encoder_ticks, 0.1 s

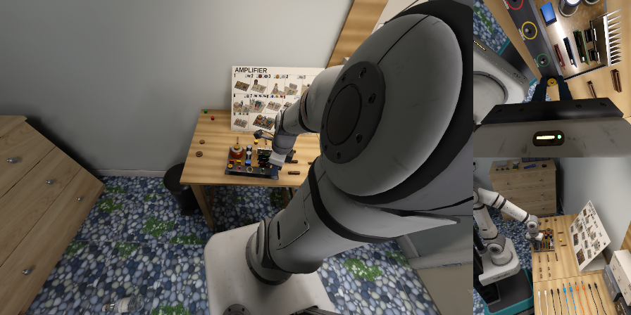R joints 22 -8 142 0 47 -73, 314 -100 46, -1 0 -100, 78 -62 -1, 22. Torso joints 305. Base. Head -14 50. Camera -2 132 552, 62 -15 -77, -24 -97 0
2293,1954,3660,2048,2584,1216,22,305,0,0,2048,1890,2618

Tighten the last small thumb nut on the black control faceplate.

2291,1953,3660,2045,2583,909,22,305,0,0,2048,1890,2618
